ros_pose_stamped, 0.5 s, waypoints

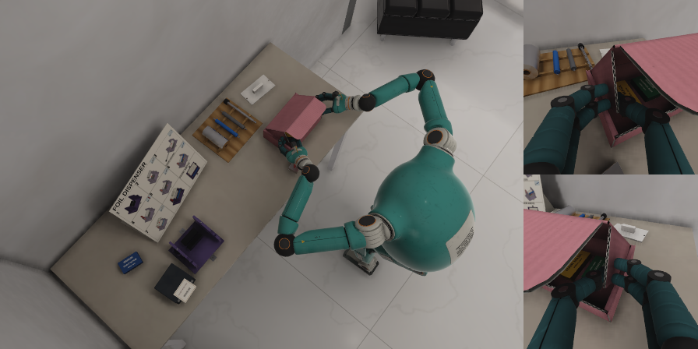R 612 -103 119, 80 41 -44, 45 -89 -1, 1, tips 0 -8 145, 12 11 147, -12 7 145. L 604 115 118, 83 -35 -44, -39 -92 1, 0, tips 0 8 145, 12 -10 146, -12 -6 146. Base. Camera 129 771 1981, 23 -24 -94, -76 -65 -2
right_pose: {position: {x: 0.6121, y: -0.1034, z: 0.1192}, orientation: {x: -0.827, y: -0.195, z: -0.513, w: 0.126}}
right_gripper: {position: 0.0006}
right_thumb: {thumb_x: 0.0000, thumb_y: -0.0084, thumb_z: 0.1446}
right_index: {index_x: 0.0115, index_y: 0.0113, index_z: 0.1468}
right_middle: {middle_x: -0.0115, middle_y: 0.0074, middle_z: 0.1455}
left_pose: {position: {x: 0.6035, y: 0.1154, z: 0.1181}, orientation: {x: 0.832, y: -0.166, z: 0.518, w: 0.108}}
left_gripper: {position: 0.0000}
left_thumb: {thumb_x: 0.0000, thumb_y: 0.0084, thumb_z: 0.1449}
left_index: {index_x: 0.0115, index_y: -0.0105, index_z: 0.1464}
left_middle: {middle_x: -0.0115, middle_y: -0.0064, middle_z: 0.1458}
base: {forward: 0.0000, left: 0.0000, turn_left: 0.000}

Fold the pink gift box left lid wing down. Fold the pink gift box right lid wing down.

right_pose: {position: {x: 0.5975, y: -0.1067, z: 0.1140}, orientation: {x: -0.828, y: -0.199, z: -0.508, w: 0.126}}
right_gripper: {position: 0.0217}
right_thumb: {thumb_x: 0.0000, thumb_y: -0.0216, thumb_z: 0.1448}
right_index: {index_x: 0.0115, index_y: 0.0226, index_z: 0.1468}
right_middle: {middle_x: -0.0115, middle_y: 0.0194, middle_z: 0.1455}
left_pose: {position: {x: 0.6033, y: 0.1163, z: 0.1131}, orientation: {x: 0.833, y: -0.172, z: 0.515, w: 0.111}}
left_thumb: {thumb_x: 0.0000, thumb_y: -0.0069, thumb_z: 0.1365}
left_index: {index_x: 0.0115, index_y: 0.0109, index_z: 0.1364}
left_middle: {middle_x: -0.0115, middle_y: 0.0031, middle_z: 0.1415}
base: {forward: -0.0001, left: -0.0004, turn_left: 0.000}
